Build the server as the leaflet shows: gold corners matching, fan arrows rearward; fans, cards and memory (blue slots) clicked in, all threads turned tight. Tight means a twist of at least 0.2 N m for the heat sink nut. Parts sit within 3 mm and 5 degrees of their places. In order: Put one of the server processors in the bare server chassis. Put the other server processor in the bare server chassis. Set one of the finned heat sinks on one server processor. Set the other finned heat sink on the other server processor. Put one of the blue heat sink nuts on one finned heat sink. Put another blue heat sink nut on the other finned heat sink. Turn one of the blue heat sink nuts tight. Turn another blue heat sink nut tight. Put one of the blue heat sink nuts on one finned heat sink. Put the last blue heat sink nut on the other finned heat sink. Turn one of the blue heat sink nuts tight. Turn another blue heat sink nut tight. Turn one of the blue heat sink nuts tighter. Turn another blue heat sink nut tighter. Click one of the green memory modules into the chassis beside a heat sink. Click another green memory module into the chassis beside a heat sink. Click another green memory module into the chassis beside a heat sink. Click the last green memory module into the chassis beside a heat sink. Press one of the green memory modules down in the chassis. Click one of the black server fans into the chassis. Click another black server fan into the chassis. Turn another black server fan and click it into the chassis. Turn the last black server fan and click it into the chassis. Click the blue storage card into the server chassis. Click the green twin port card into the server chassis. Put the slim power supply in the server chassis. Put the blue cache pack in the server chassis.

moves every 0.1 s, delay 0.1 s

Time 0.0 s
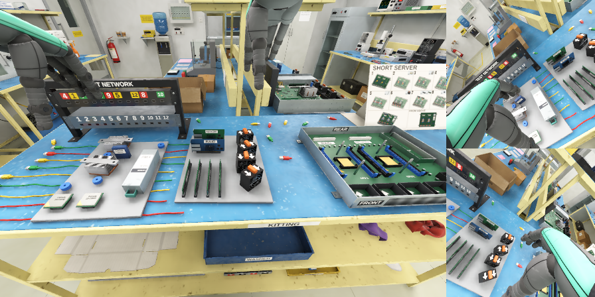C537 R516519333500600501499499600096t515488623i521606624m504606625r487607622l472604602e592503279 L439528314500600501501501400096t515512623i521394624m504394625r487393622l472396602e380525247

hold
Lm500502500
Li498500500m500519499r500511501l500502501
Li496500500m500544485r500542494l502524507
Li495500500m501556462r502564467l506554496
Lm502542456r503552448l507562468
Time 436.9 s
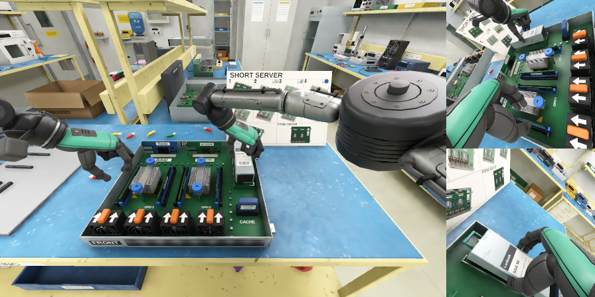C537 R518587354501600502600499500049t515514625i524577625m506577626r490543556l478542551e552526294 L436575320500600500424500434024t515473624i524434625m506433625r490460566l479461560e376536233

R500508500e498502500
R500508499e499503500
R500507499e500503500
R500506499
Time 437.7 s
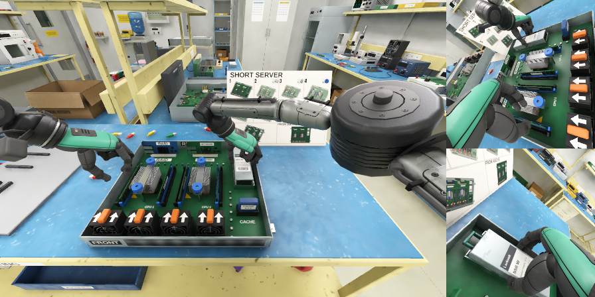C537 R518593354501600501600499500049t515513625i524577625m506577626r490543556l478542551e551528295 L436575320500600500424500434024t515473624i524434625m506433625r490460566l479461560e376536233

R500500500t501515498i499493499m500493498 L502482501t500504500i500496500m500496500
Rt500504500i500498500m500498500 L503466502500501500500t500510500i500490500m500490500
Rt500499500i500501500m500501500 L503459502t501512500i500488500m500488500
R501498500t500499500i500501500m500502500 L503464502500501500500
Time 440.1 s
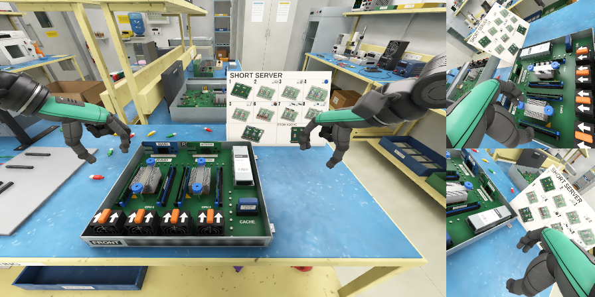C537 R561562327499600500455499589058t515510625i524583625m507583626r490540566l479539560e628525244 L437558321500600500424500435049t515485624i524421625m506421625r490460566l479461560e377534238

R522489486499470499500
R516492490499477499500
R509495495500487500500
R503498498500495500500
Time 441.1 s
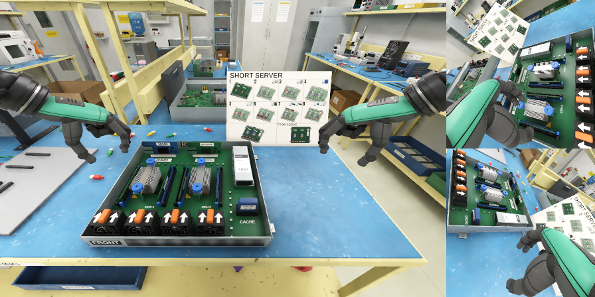C537 R569558321500600500423500564058t515510625i524583625m507583626r490540566l479539560e630530237 L437558321500600500424500435049t515485624i524421625m506421625r490460566l479461560e377534238

hold
R500500501
hold
R500500500
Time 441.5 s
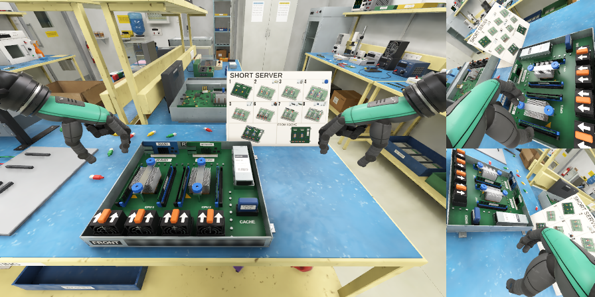C537 R570558322500600500423500564058t515510625i524583625m507583626r490540566l479539560e630530237 L437558321500600500424500435049t515485624i524421625m506421625r490460566l479461560e377534238

hold
hold
hold
hold
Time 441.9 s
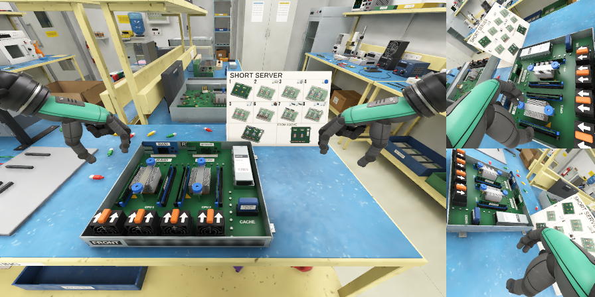C537 R570558322500600500423500564058t515510625i524583625m507583626r490540566l479539560e630530237 L437558321500600500424500435049t515485624i524421625m506421625r490460566l479461560e377534238

hold
hold
hold
hold
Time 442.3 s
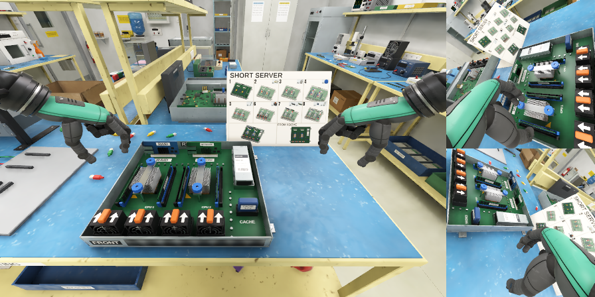C537 R570558322500600500423500564058t515510625i524583625m507583626r490540566l479539560e630530237 L437558321500600500424500435049t515485624i524421625m506421625r490460566l479461560e377534238

done
